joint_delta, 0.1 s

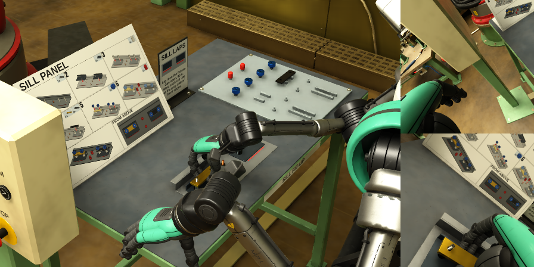R joints 37 4 -53 92 -8 -90 61, 510 35 26, 6 -2 -100, 98 -18 6, 21, tips 15 29 124, 24 64 126, 6 66 125, -10 41 60, -22 40 55. L joints -4 46 51 123 63 -102 -4, 352 481 229, 0 0 -100, -100 0 0, 96, tips 15 12 123, 21 -106 124, 4 -106 125, -13 -107 122, -28 -104 102. Torso joints 284. Base. Camera -46 1108 1029, 38 -72 -59, -88 -47 1

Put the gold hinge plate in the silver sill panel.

R500500500500500500500485t500501501i500498500m500499500r500500500l501500500 B500500500
